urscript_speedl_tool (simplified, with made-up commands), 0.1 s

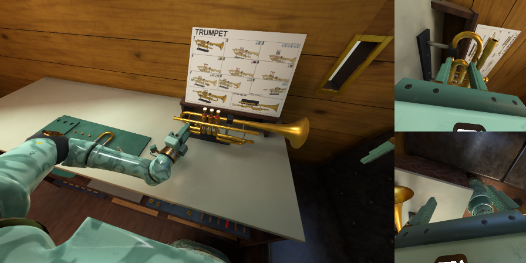R 423 284 110, 0 100 -1, 26 -1 -97, 110. L -40 426 391, 45 -2 89, -2 -100 -1, 37. Base. Head 15 48. Camera 525, 0 74 67, 100 0 0

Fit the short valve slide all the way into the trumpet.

right: speedl(in_tool([0.000, 0.000, 0.000, 0.00, 0.00, 0.00]), a=5)
right: rq_move(0)
left: speedl(in_tool([0.000, 0.000, 0.000, 0.00, 0.00, 0.00]), a=5)
left: rq_move(193)
set_base([0.000, 0.000, 0.00])
set_head([0.00, 0.00])
